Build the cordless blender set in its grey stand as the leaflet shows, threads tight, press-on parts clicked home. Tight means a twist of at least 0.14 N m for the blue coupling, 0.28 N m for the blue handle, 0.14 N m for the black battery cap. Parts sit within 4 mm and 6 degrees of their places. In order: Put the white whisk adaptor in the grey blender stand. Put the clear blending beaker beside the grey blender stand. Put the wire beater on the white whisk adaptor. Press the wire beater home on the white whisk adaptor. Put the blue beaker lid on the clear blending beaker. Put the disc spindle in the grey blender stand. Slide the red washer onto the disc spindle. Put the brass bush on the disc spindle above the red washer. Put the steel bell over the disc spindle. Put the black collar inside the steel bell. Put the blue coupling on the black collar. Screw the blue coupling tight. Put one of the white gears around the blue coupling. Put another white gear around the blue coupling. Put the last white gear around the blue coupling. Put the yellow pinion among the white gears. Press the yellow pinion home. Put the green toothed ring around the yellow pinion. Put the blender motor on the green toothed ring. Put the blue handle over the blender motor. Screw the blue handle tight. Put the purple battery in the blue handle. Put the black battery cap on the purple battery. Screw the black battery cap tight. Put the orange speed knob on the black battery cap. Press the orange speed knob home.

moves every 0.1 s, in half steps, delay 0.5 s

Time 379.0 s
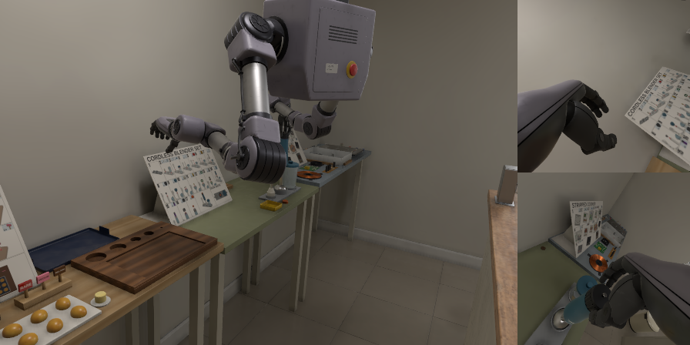C514 R535571725501600500534500594053t515513624i523580625m505581625r489540565l473537559e560547633 L427559565458574552530566431040t515481624i523426625m505425625r487425622l466425609e503546460

R500498500497402503500m500495500
R502496500499436504500t500505500i500495500m500495500
Rt500499500i500495500m500495500
Rt499500500i500499500m500499500
Rt501517497i500493499m500494498r500500498l500500499
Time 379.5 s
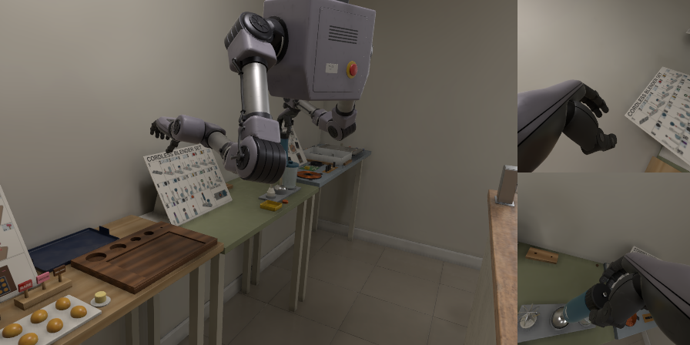C514 R535571724502600501434501575048t515515624i523578625m505578625r489540566l473537559e588545638 L427559565458574552530566431040t515481624i523426625m505425625r487425622l466425609e503546459

R500500502500500500500t502533491i499487497m500487496r500500497l500500498
R500502500t504543484i498479494m500481492r500500497l500500497
R500506498t504540485m500480492r500500497
R500510498500506500500t504541485i498477494m500478492r500500497l500500498
R500510498498542500500t504541484r500500497l500500498
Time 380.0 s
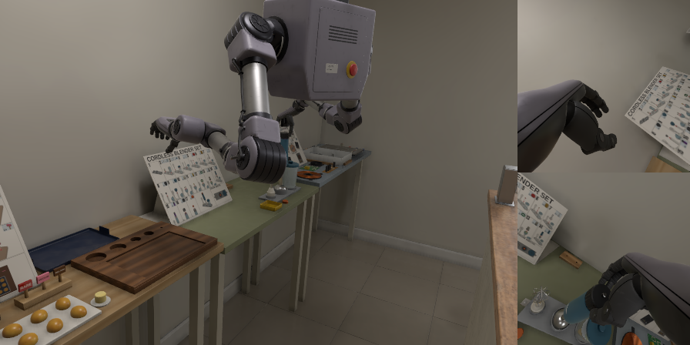C514 R535570724500600501416500554043t515516625i523574626m505574626r489540566l473537559e592540642 L427559565458574552530566431040t515481624i523426625m505425625r487425622l466425609e503546460

R500510498498582500500r500500497l500500498
R498510498500604500500
R500510498500610500500r500501497l500501498
R500510498500610500500
R502510498500610498500
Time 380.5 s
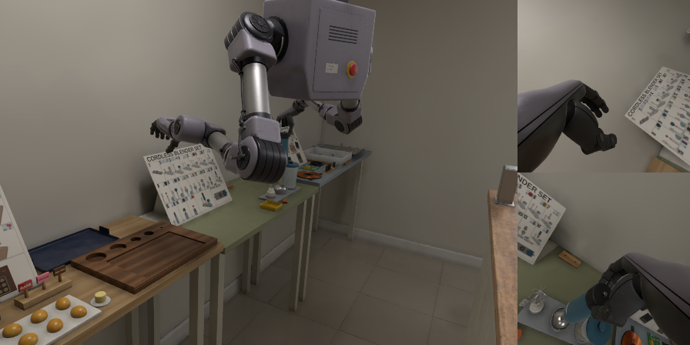C514 R535571724500600501422500563039t514520624i523573625m505574625r489540561l473537555e591542641 L427559565458574552531566431040t515481624i523426625m505425625r487425622l466425609e503546460

R500510498498606498500t506542484r500501499l500501499
R500510498498608498500
R500510498498608498500
R500510498498608498500r500501499l500501499
R501510496498606498500
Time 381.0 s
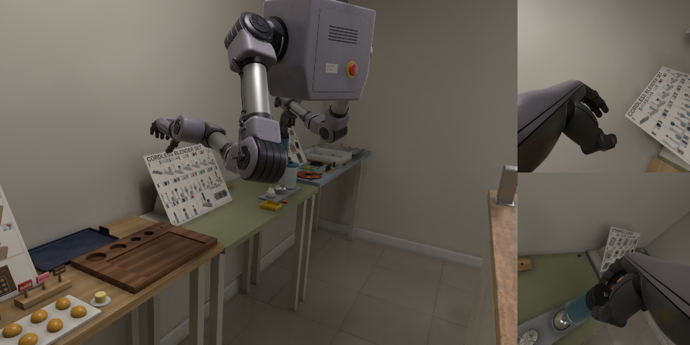C514 R535571725499600500498500600039t514520624i523573625m505574625r488541557l473538553e576550633 L427559565458574552531566431040t515481624i523426625m505425625r487425622l466425609e504546460

R501510496498600498500
R503510497498562498500
R503508495498524498500
hold
hold
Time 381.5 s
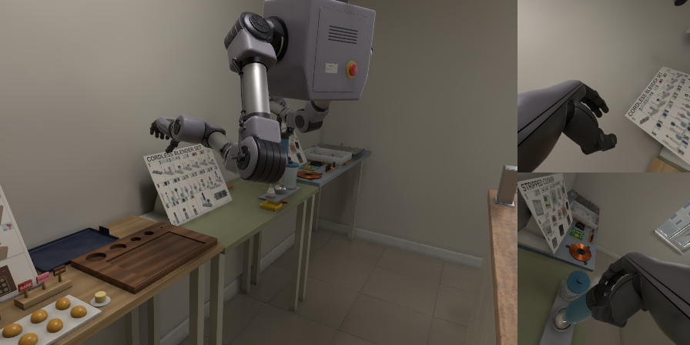C514 R535571725499600500582501557039t514520624i523572625m505574625r488543556l472540551e552542637 L427559565458574552530566431040t515481624i523426625m505425625r487425622l466425609e504546460

Rt507542484
R500508498t506533490i499483496m500484495
R500504498t502512498i500494499m500494499
R500500500t499500500i500501500m500501500
R500500500t499500500
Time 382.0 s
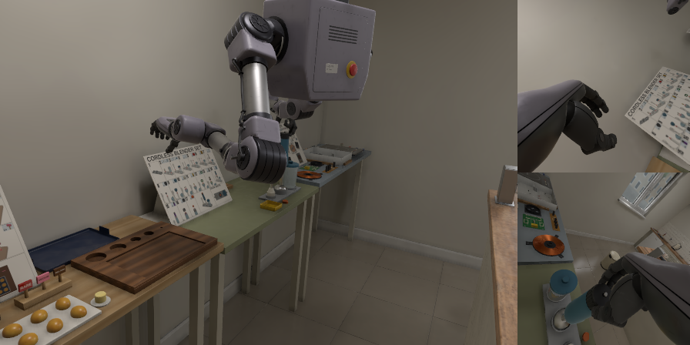C514 R535571725500600500597500523039t514520624i523573625m505574625r488543555l472540551e543531644 L427559565458574552530566431040t515481624i523426625m505425625r487425622l466425609e503546460

Rt499500500i500501500m500501500
Ri500501500m500501500
Rt500499499i500503500m500503500
Rt500494499i501506500m500506500r500499503l500499502
R500500500500494500500m500506500r500497506l501498505
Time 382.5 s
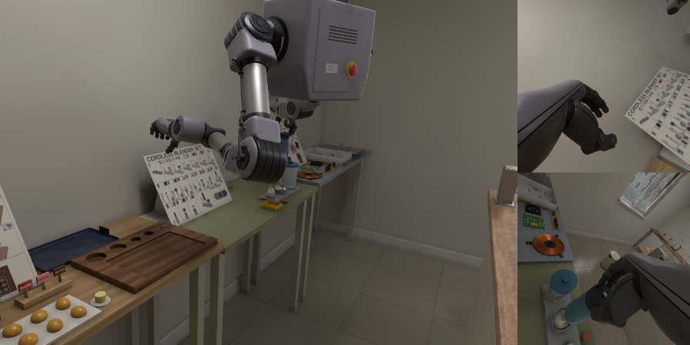C514 R535571725500600500597500523043t515517624i523574626m505575625r488543555l472540551e543531644 L427559565458574552531566431040t515481624i523426625m505425625r487425622l466425609e503546460

R498500500500456500500t501497500m500503500r500497507l501498505
R498502500500416500500t501501501r500499506l500499505
R501502496500398500500m500499500r500500504l500500504
R500500500500394500500r500500503
R500498502502394500500t500501500
R500500500502394502500
R500500498500394502500
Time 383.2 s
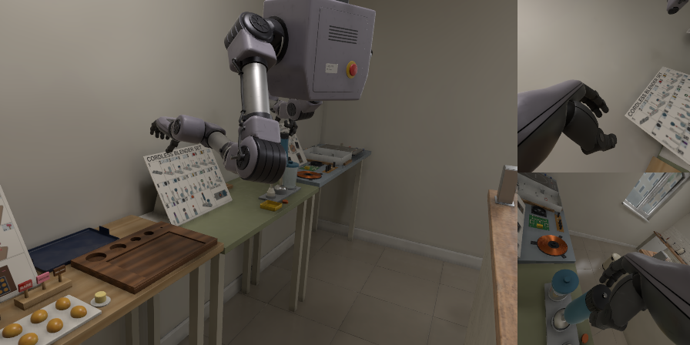C514 R535570725500600500594500535055t514511624i524580626m505582625r489540561l473538555e545534642 L427559565458574552530566431040t515481624i523426625m505425625r487425622l466425609e503546460

R498498500500394502500
R498498500500392502500
R500498498500394502500t500502500i500498500m500498500
R500498498500394502500t500505500i500495500m500495500
R500498500499402504500m500495500
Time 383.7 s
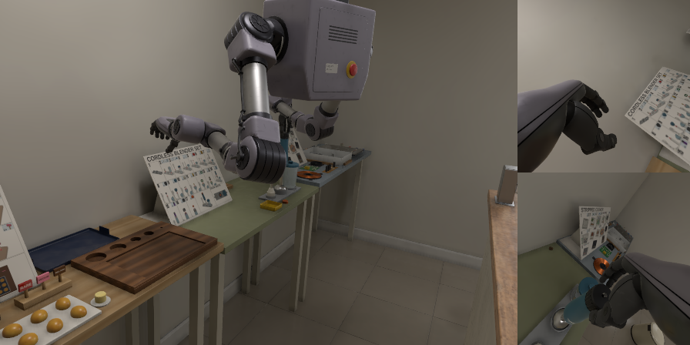C514 R535571725501600500525500597053t515513624i524581626m505581625r489540566l473538559e565549632 L427559565458574552530566431040t515481624i523426625m505425625r487425622l466425609e503546460

R502498500499438504500t500504500i499495500m500495500
Rt500499500i499494500m500495500
Ri500499500m500495500
Rt500509499i500496499m500497499
Rt502527494i499490497m500492497r500500498l500500498
